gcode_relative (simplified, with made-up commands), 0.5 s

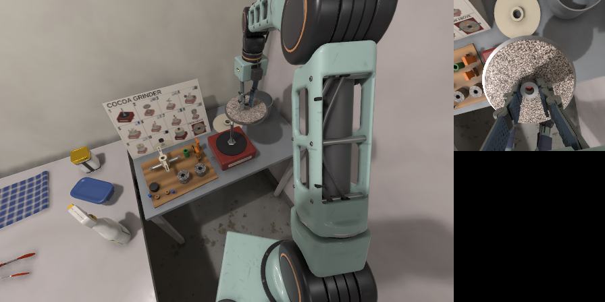R 578 167 298, 0 0 -100, 57 -82 0, 29. Base. Camera -7 148 769, 58 10 -81, 17 -99 0

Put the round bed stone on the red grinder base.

G91 G1 X-32.1 Y44.3 Z-15.2 A0.2 B0.4 C0.3 S0.0
